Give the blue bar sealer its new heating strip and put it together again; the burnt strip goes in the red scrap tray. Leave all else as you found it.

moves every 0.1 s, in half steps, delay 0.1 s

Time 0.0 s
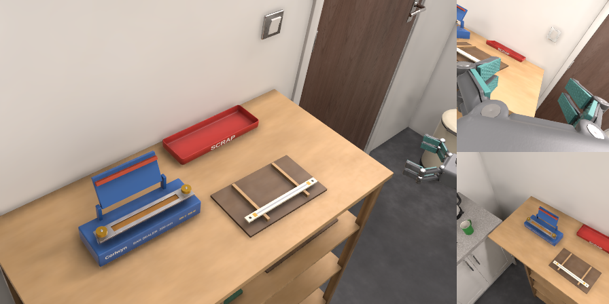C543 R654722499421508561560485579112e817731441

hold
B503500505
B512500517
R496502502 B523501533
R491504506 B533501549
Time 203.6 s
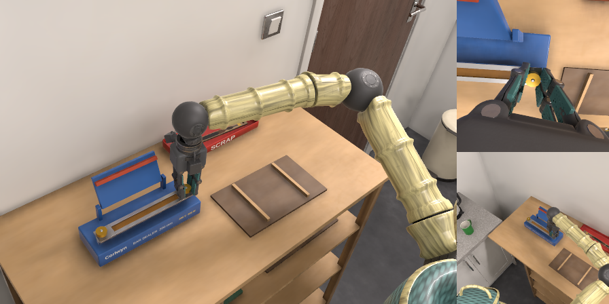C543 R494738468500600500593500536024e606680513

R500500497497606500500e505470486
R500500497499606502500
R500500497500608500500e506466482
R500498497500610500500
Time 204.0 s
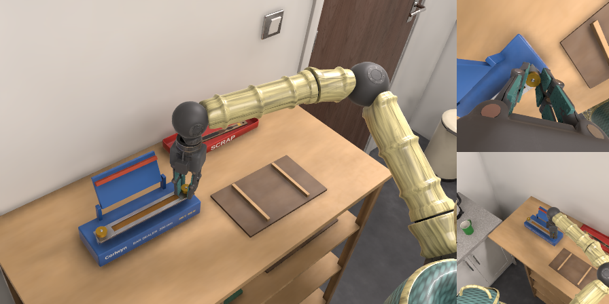C543 R494738468500600500591500459024e607673510

R500498497500610500500e504464478
R500498497500612500500
R500498497499610502500e504462474
R500498497499610502500
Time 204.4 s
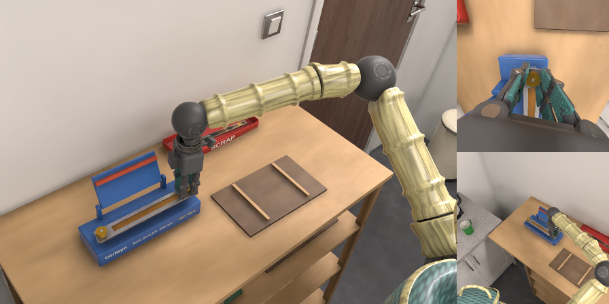C543 R494738468500600500532500405024e608665505

R500498497499610502500e503458468
R500498497500610500500
R500498497498610499500e500458463
R500498497497612500500
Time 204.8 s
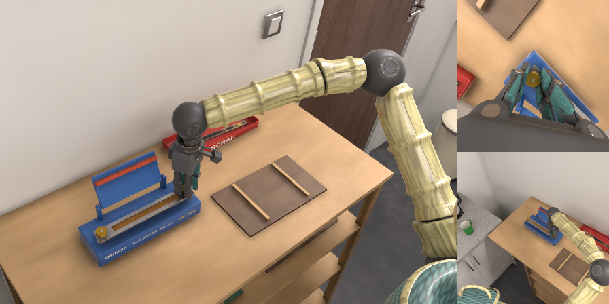C543 R494738468500600500453500412023e609656498

R500498497499610502500e499456457
R500498497500610500500
R500498497500610500500e496454448
R500498497500610500500
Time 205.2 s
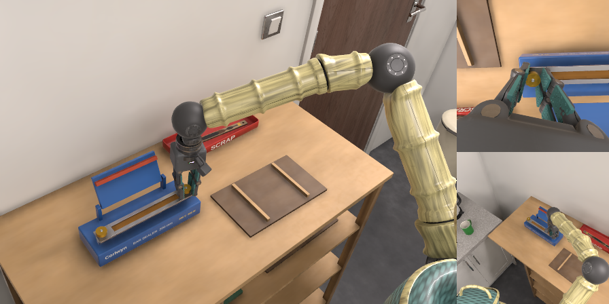C543 R494738468500600500403500474023e608646488

R500498497500612500500e493456438
R500498497500610500504
R500498497500608500500e489458430
R500498497500610500500
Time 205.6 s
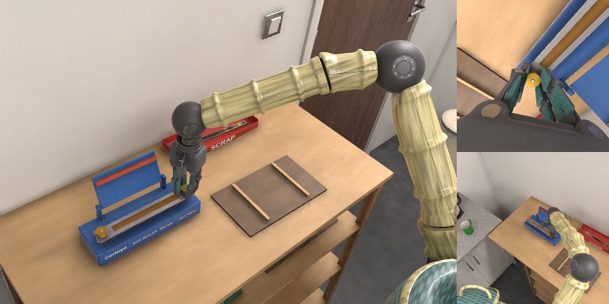C543 R494738468500600499416500554023e607637475

R500498497500608500500e483464421
R500498497500586500500e483470424
R500498497500556500500e483474428
R500498497501528498500
